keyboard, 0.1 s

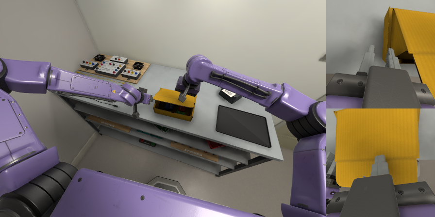R 90 428 395, -15 96 25, 95 21 -23, 0. L -81 491 445, 29 75 60, 92 -4 -40, 28. Base. Head 13 53. Camera 1476, 0 80 60, 100 0 0

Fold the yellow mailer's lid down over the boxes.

R> a1 f10 s5 L> d6 w11 k2 e3 j1 x28
